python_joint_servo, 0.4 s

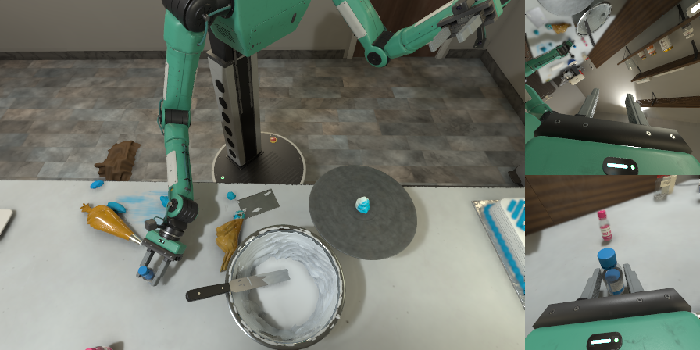R joints -14 16 32 94 -40 -44 -112, 380 -743 42, 32 -88 -34, -94 -34 -1, 42. L joints 42 14 -7 102 96 -84 -81, 599 79 480, 5 -99 -12, 72 -5 70, 50. Torso joints 745. Camera 759 -627 843, -42 36 -83, 68 73 -3
right.servo_j([-0.247, 0.277, 0.567, 1.646, -0.693, -0.776, -1.951])
right.gripper.move(0.042)
left.servo_j([0.736, 0.247, -0.127, 1.780, 1.675, -1.463, -1.420])
left.gripper.move(0.050)
torso.move(0.745)

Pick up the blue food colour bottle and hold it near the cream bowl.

right.servo_j([-0.246, 0.273, 0.568, 1.643, -0.704, -0.768, -1.941])
right.gripper.move(0.028)
